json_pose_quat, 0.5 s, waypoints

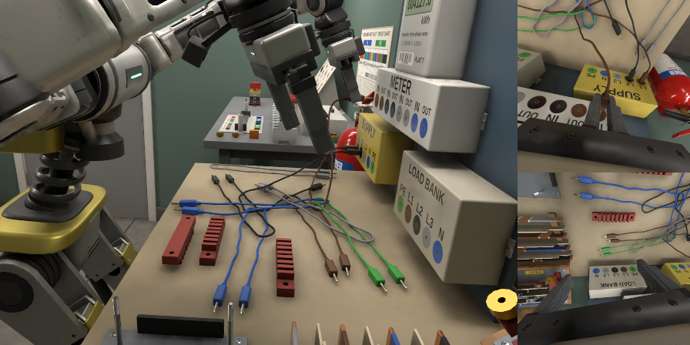R 386 -294 232, 42 7 -91, -18 98 0, 110. L 554 86 225, 40 -3 -92, 8 100 0, 12. Base. Camera 306 -764 334, 5 95 -32, 100 -4 4
{"right": {"position": [0.386, -0.294, 0.232], "rotation": [0.215, -0.086, 0.973, 0.019], "gripper": 0.110}, "left": {"position": [0.554, 0.086, 0.225], "rotation": [0.204, 0.038, 0.978, -0.009], "gripper": 0.012}, "base": [0.000, 0.000, 0.000]}

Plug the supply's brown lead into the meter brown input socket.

{"right": {"position": [0.385, -0.294, 0.232]}, "left": {"position": [0.562, 0.086, 0.223], "rotation": [0.169, 0.038, 0.985, -0.006], "gripper": 0.000}, "base": [0.000, 0.000, -0.001]}
